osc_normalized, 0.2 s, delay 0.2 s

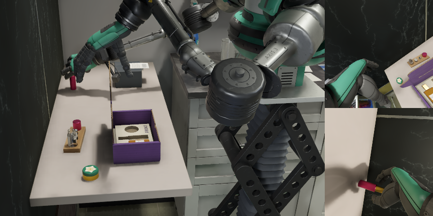R 600 -505 68, 43 -72 -55, 86 51 0, 37, tips 15 21 124, 24 73 125, 6 73 125, -10 40 66, -21 40 60. L 456 118 303, -1 0 -100, -100 0 1, 96, tips 15 12 123, 21 -106 124, 4 -106 125, -13 -107 122, -28 -104 102. Base. Camera 430 1051 660, -11 -89 -44, -99 12 2

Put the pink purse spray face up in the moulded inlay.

[0.002, -0.007, -0.034, -0.015, -0.015, 0.001, 0.20, 0.000, 0.000, 0.000, 0.000, 0.000, 0.000, 0.000, 0.000, 0.000, 0.000, 0.000, 0.000, 0.000, 0.000, 0.000, 0.000, 0.000, 0.000, 0.000, 0.000, 0.000, -1.00, 0.000, 0.000, 0.000, 0.000, 0.000, 0.000, 0.000, 0.000, 0.000, 0.000, 0.000, 0.000, 0.000, 0.000, 0.000, 0.000, 0.000, 0.000]
